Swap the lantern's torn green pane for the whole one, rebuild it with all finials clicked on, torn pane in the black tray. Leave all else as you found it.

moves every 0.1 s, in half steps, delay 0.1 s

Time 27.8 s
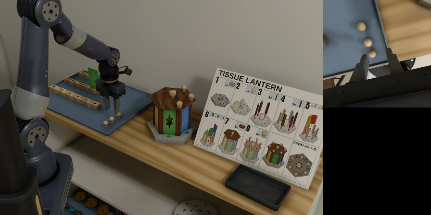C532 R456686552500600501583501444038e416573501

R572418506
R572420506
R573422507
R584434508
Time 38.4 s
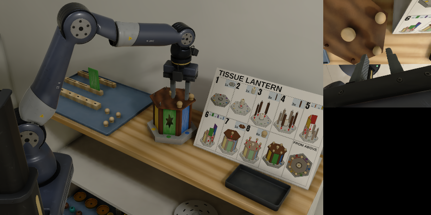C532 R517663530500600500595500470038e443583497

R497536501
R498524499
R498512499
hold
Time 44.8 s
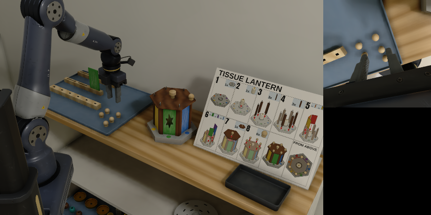C532 R455683563499600501575501434038e417575506

R579426477501512498500
R581434476501514498500
R588442476498514499500
R592460475498514499500
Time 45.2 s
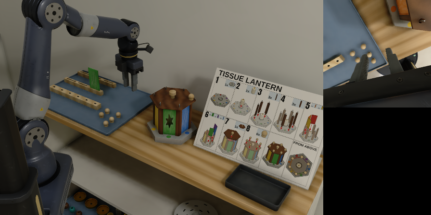C532 R475666557500600501567501426038e422575501

R600474471498514499500
R602488470500514500500
R606498471501514498500
R604500471499512497500
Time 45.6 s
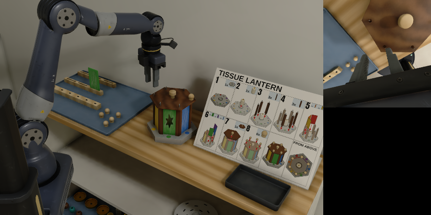C532 R497661551499600500559501419038e434580503

R604500471498512499500
R602500472500512500500
R592500475501512498500
R569500481501510498500
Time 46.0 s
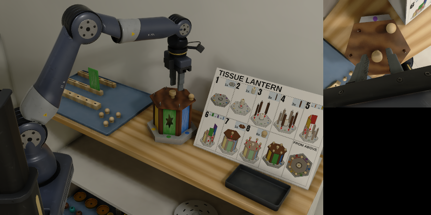C532 R517661546499600500552500415038e446587505

R542500486501506498500
R517498493
hold
hold
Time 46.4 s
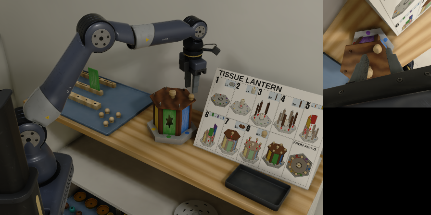C532 R528661543500600500548500412038e453593505

hold
hold
R496508499
R495518496499500502500
R495530496
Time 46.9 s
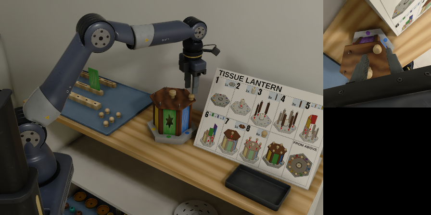C532 R528663543500600500548500412038e453593505

R497540497
R496536499
R498524499
R500510500
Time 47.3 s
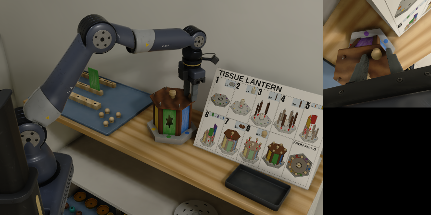C532 R527671542499600500548500412038e454593505

hold
R498498499
R498498499500500500462
R498498499
hold
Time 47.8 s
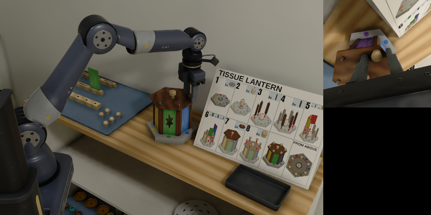C532 R527671542499600500548500412034e454594505

hold
hold
hold
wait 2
R500498500507500485500
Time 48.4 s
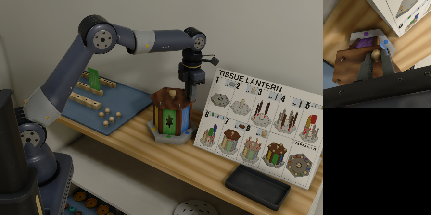C532 R527671542499600500548500412019e454594505

R502498501516500471500
R500496500517500468500
R502494501515500473500
R499498502501500496500
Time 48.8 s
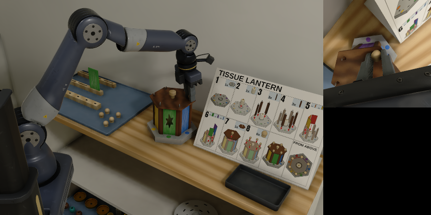C532 R528671542518598509548500412019e445585501

R498496499489500520500
R496494499484500530500
R495490496484500529500
R496492499491500516500
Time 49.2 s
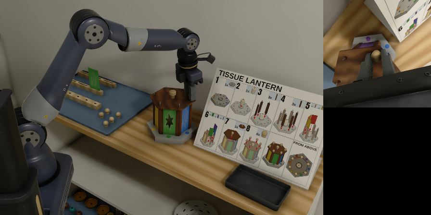C532 R528670542505600502548500412019e452592505

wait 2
R498498499500500500500
hold
R498496499
R498484499
